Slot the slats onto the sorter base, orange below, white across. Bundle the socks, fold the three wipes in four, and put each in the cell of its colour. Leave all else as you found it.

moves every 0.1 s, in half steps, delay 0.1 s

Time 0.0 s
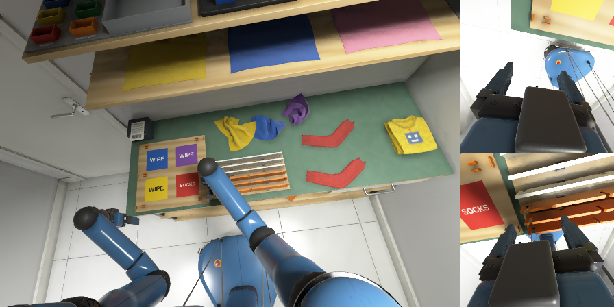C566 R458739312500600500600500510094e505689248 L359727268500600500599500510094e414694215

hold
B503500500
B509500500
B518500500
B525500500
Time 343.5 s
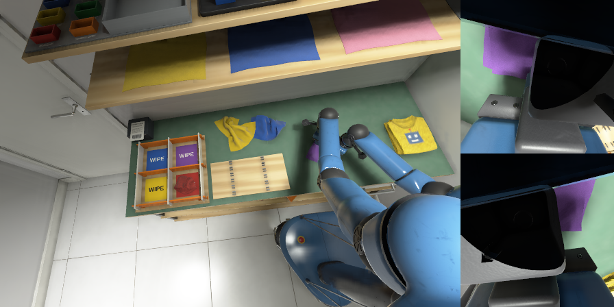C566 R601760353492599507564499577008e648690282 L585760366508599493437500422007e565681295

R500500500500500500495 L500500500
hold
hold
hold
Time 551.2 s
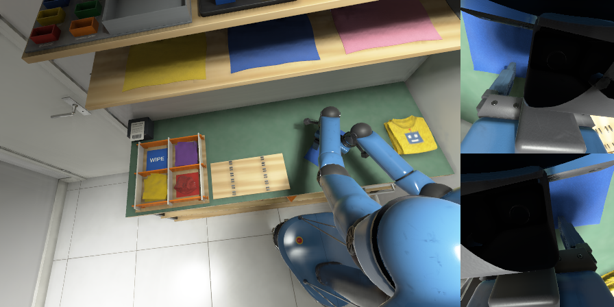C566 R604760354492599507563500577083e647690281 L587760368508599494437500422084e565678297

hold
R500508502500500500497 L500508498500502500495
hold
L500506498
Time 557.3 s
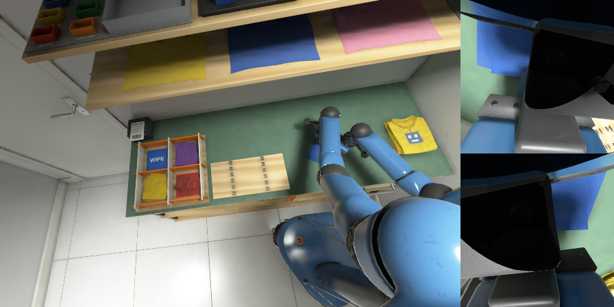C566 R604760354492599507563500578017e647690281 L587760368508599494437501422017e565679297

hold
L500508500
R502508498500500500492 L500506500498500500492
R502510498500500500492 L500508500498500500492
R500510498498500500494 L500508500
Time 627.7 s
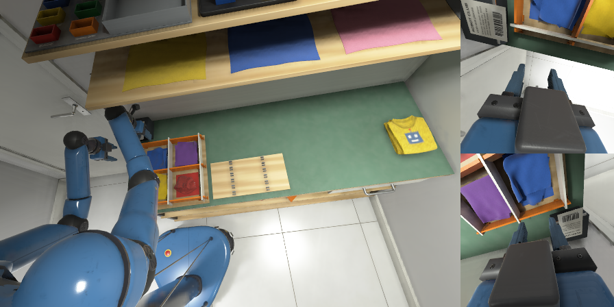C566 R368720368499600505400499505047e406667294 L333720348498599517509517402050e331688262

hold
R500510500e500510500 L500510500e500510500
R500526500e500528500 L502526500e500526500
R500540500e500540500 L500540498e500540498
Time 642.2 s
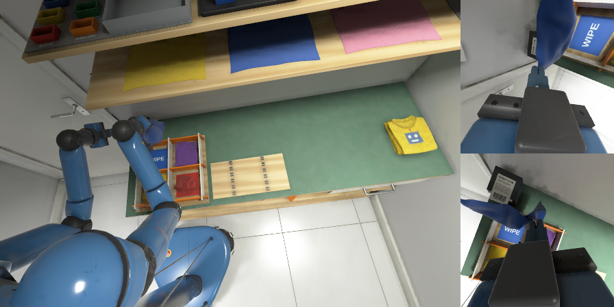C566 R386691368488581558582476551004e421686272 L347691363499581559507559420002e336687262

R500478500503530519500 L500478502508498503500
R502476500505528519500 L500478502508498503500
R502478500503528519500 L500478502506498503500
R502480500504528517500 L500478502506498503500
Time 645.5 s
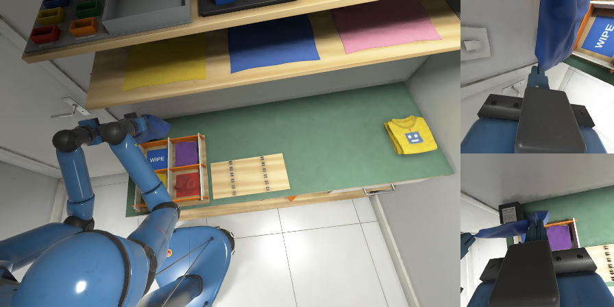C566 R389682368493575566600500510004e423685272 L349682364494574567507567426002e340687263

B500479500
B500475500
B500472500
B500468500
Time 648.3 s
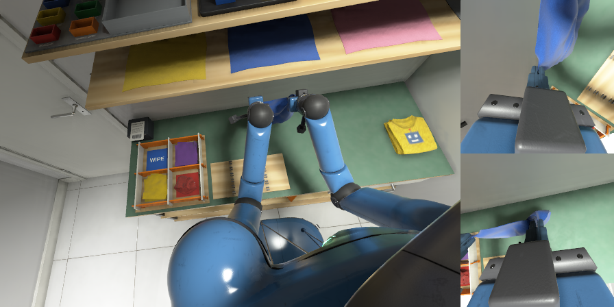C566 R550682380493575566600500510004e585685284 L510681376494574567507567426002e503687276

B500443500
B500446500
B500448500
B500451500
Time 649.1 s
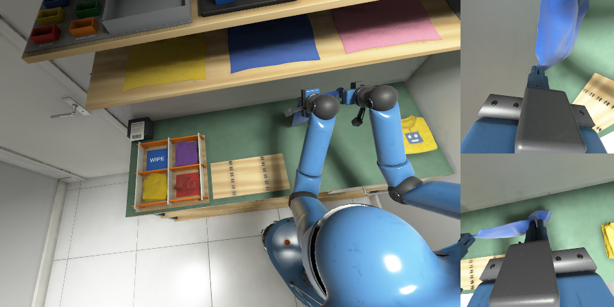C566 R595682384493575566600500510004e629685288 L555681380494574567507567426002e547687279

B500467500
B500471500
B500474500
B500478500
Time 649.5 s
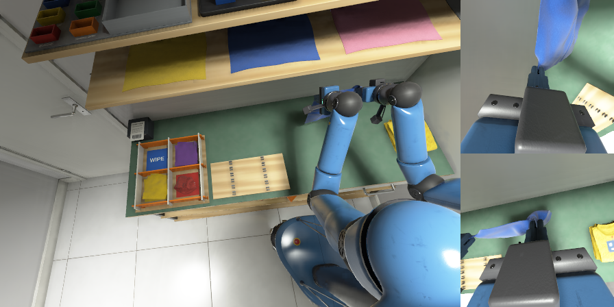C566 R610682385493575566600500510004e643685289 L570681381494574567507567426002e560687280

B500483500
B500487500
B500491500
B500495500
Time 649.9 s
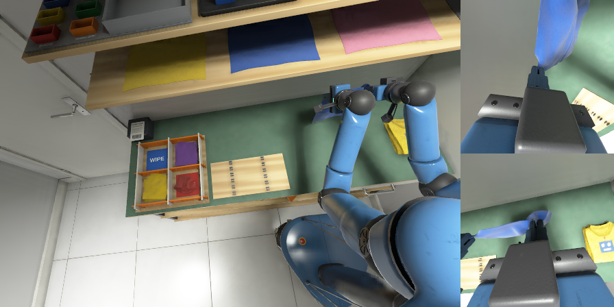C566 R616682386493575566600500510004e649685289 L576681382494574567507567426002e566687281

hold
hold
hold
hold
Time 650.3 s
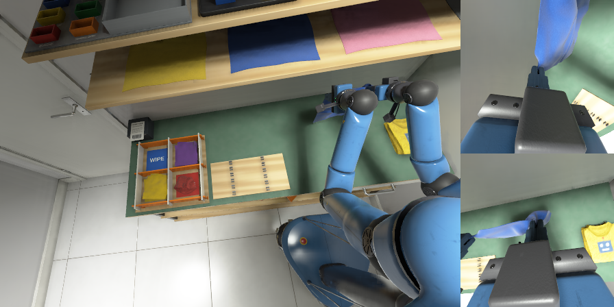C566 R616682386493575566600500510004e649685289 L576682382494574567507567426002e567687281

hold
hold
hold
hold
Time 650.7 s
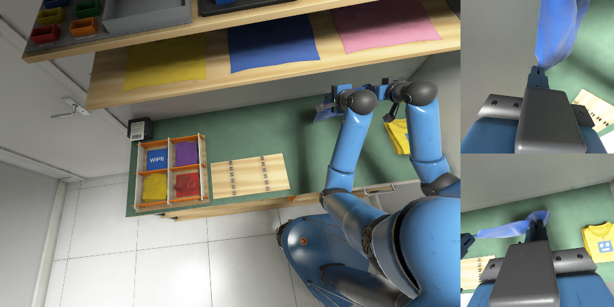C566 R617682386493575566600500510004e649685289 L577681382494574567507567426002e567687281

hold
hold
hold
hold
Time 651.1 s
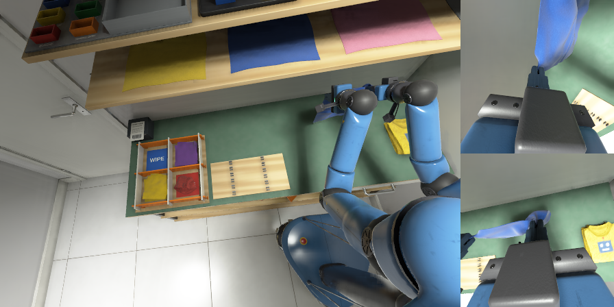C566 R616682386493575566600500510004e649685289 L576682382494574567507567426002e567687281

hold
hold
hold
hold
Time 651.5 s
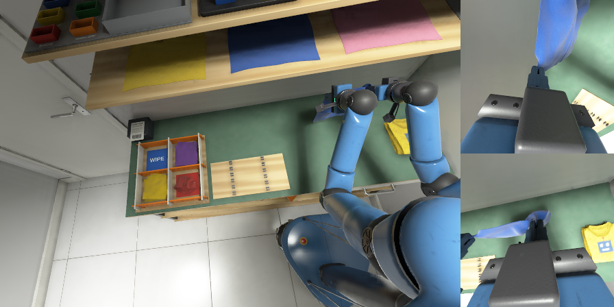C566 R617682386493575566600500510004e649685289 L576682382494574567507567426002e567687281

hold
R495506507499504506500 L493506503500496500500
R487514518498508512500 L487512508500492500500
R477522531495512519500 L478522513500488500500
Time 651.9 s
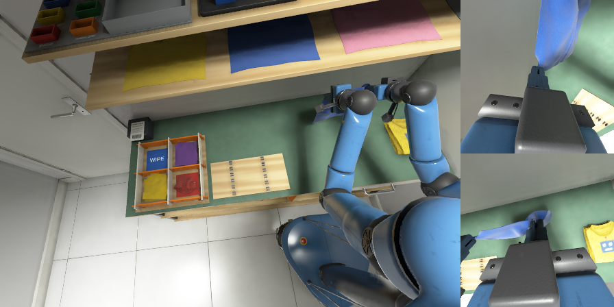C566 R615683388492575566600505507004e649685290 L575683382492574567509567427002e566687281

R470528540494516527500 L469530518500484500500
R469530544493518531500 L467532519500484500500
R467530544493516531500 L469532520500484500500
R467530544496516530500 L467530519500482500500
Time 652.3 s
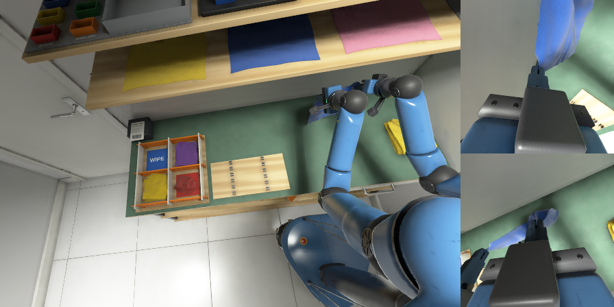C566 R607691398483576563595529492004e648682295 L567691387483574565519567428002e565687281

R469530542496518530500 L469528518500482500500
R477522533494514523500 L476524513500486500500
R485514522496508516500 L483516507502490500500
R490506511499504508500 L491508503
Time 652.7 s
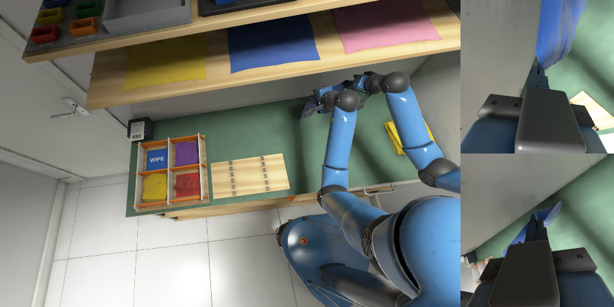C566 R603695405477575562589542482004e646680300 L563695390477574563526567430002e565687282

hold
R500498498502500502500
hold
R500498500500500500500
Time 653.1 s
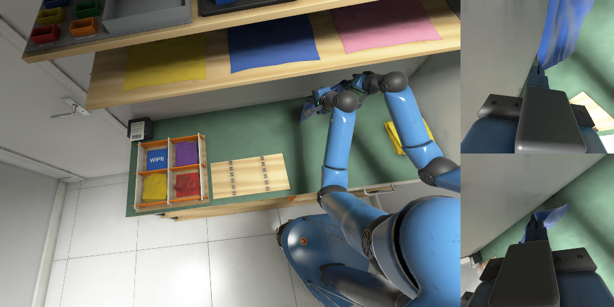C566 R603696405476574563588543482004e647680299 L562696390477574563526567431002e565687282

hold
R500500500
hold
hold
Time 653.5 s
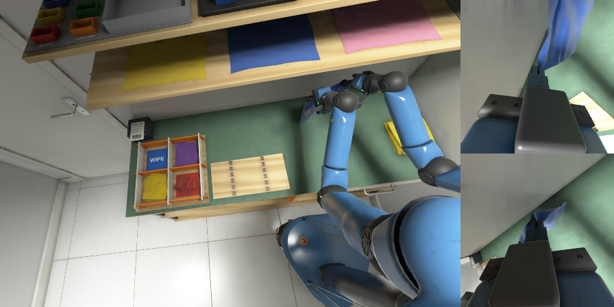C566 R603696405477574563588543482004e647680300 L562696390477574563526567431002e565687282

hold
L500498500
hold
hold
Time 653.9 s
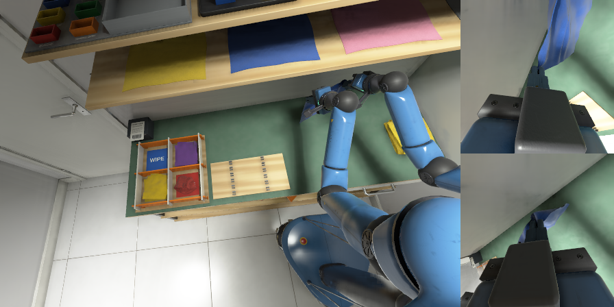C566 R603696405477574563588543482004e647680300 L562695390477574563526567431002e565687282

hold
hold
hold
hold
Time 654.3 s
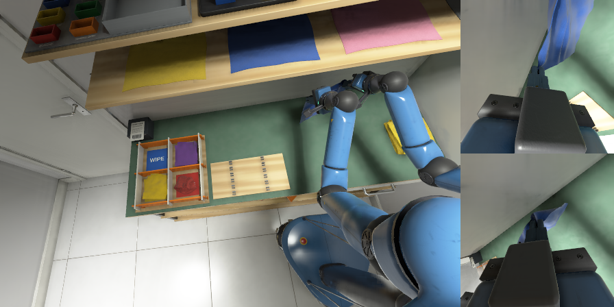C566 R603696405477574563588543482004e647680300 L562695390477574563526567431002e565687282

hold
hold
hold
hold
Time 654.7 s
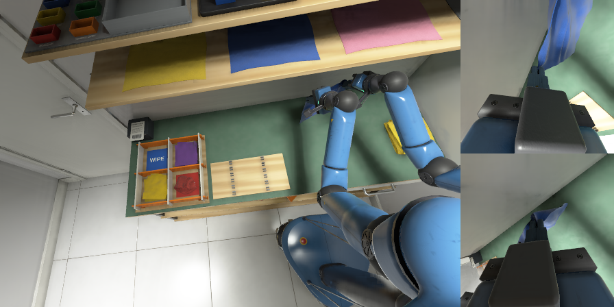C566 R603696405477574563588543482004e647680300 L562696390477574563526567431002e565687282

hold
hold
R501510496 L503510496
R501524490 L503524490
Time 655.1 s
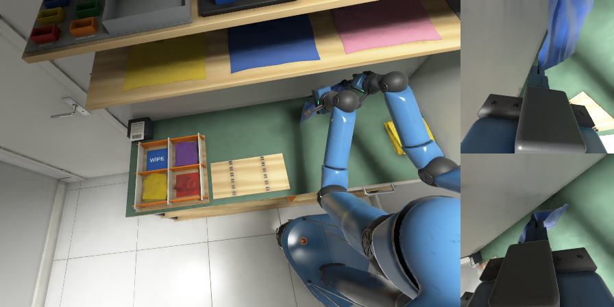C566 R603697404477574563588543482004e647680299 L563697390477574563526567431002e565687281

R505540483 L507538483
R508548477 L510550477
R511558467 L513558468
R514562458 L516564458
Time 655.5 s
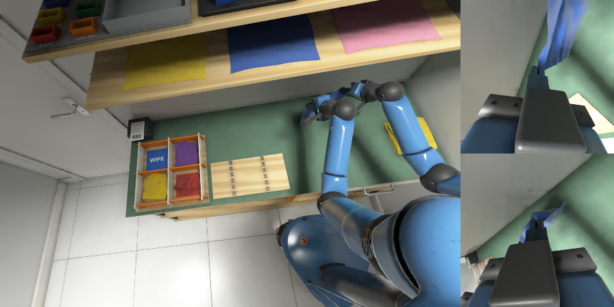C566 R604707400477575562588543482004e649684292 L564707385477574563526567431002e564690274

R517562452502498498500 L517562452
R518558450 L518560450
R518556448501496496500 L518556448498500500500
R520556446501496496500 L520556446
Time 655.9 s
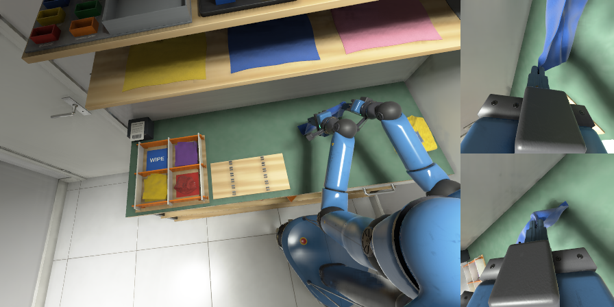C566 R609722387477574563590541484004e655690280 L569722372477574563526567430002e563693261

R520558446501496496500 L520558446
R520556446501496496500 L520556446
R520556446503496496500 L520554446
R521554444503494496500 L521554444
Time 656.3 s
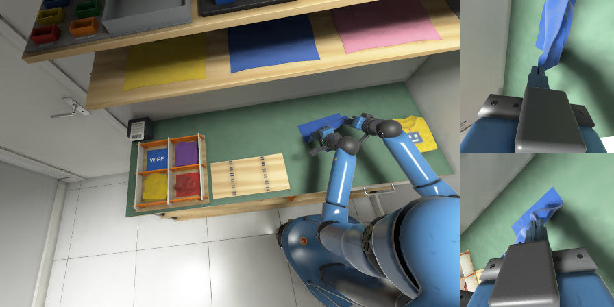C566 R613733377477574563591539487004e660693268 L573733362477575563526567430002e560694250

R521550442503492494500 L521552442
R521548440503492494500 L521548440
R521550440501492494500 L521548440
R521548440501492492500 L521548440
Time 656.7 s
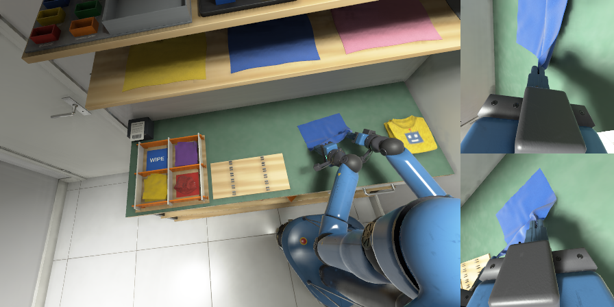C566 R618746362477574563594535494004e666694255 L578746347477574563526567430002e556694241

R521546439503492492500 L523546439
R524542437503492494500 L524542437
R523532441503494494500 L521532440
R520520446503494494500 L518522446
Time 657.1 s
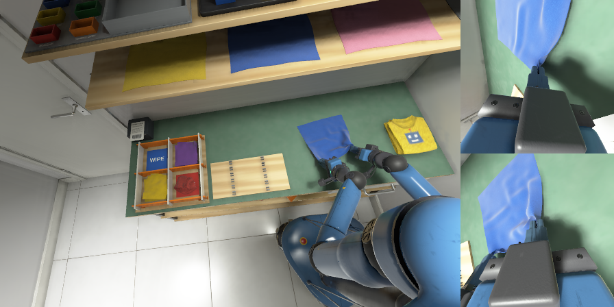C566 R623754349477574563595530500004e672693244 L583754334477574563526567430002e551693235

R514514458 L516514458
R508510471500498498500 L510508473
R504504486500498498500 L504504486
hold
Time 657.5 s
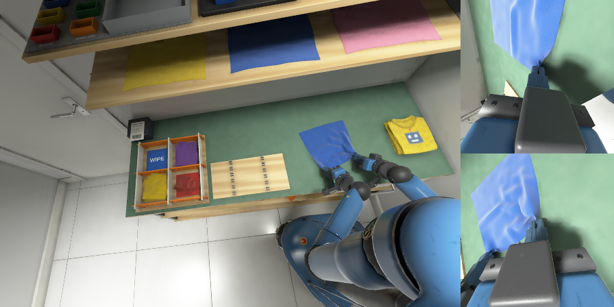C566 R625756343477574563596528502004e675692238 L585756329477574563526567430002e548693233

hold
hold
hold
R500500500500500500517 L500500500502500500512
hold
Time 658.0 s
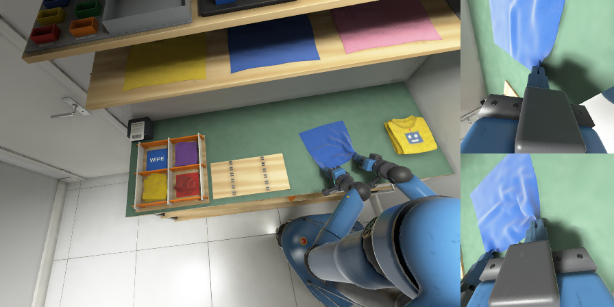C566 R625756343477574563596528502004e675692238 L585756329477574563526567430002e548693233

hold
hold
hold
hold
